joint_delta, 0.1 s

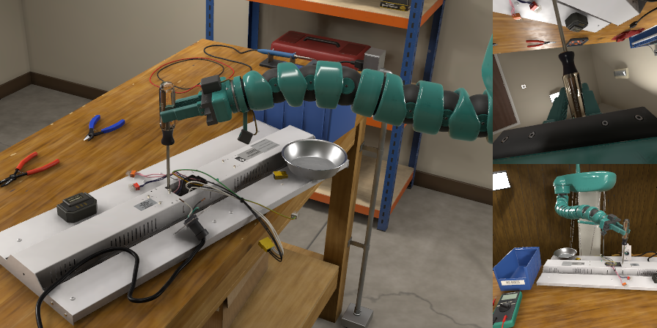R joints -29 27 -17 4 21 -10 -25, 571 595 229, 27 92 -28, -96 28 1, 25. Torso joints 703. Camera -632 850 808, 82 -29 -49, -31 -95 3

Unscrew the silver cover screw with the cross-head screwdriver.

R464495537508625481366475
